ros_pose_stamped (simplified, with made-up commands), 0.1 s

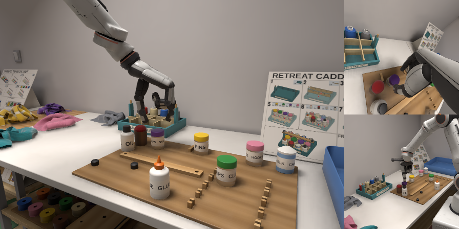R 619 -245 120, 0 0 -100, 61 -79 0, 37, tips 22 26 177, 22 106 178, 9 62 105, -14 57 94, -30 55 85. Base. Camera -17 -573 298, 89 38 -23, 39 -92 -1
pose: {position: {x: 0.6193, y: -0.2448, z: 0.1199}, orientation: {x: 0.947, y: 0.321, z: 0.001, w: 0.001}}
gripper: {position: 0.0365}
thumb: {thumb_x: 0.0216, thumb_y: 0.0261, thumb_z: 0.1768}
index: {index_x: 0.0218, index_y: 0.1063, index_z: 0.1778}
middle: {middle_x: 0.0088, middle_y: 0.0615, middle_z: 0.1051}
ring: {ring_x: -0.0141, ring_y: 0.0570, ring_z: 0.0936}
little: {little_x: -0.0303, little_y: 0.0555, little_z: 0.0847}
base: {forward: 0.0000, left: 0.0000, turn_left: 0.000}

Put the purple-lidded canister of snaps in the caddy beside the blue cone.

pose: {position: {x: 0.6202, y: -0.2449, z: 0.1090}, orientation: {x: 0.947, y: 0.321, z: 0.001, w: 0.001}}
gripper: {position: 0.0364}
thumb: {thumb_x: 0.0216, thumb_y: 0.0262, thumb_z: 0.1768}
index: {index_x: 0.0217, index_y: 0.1062, index_z: 0.1777}
middle: {middle_x: 0.0088, middle_y: 0.0616, middle_z: 0.1053}
ring: {ring_x: -0.0142, ring_y: 0.0570, ring_z: 0.0935}
little: {little_x: -0.0307, little_y: 0.0562, little_z: 0.0840}
base: {forward: -0.0001, left: -0.0002, turn_left: 0.000}
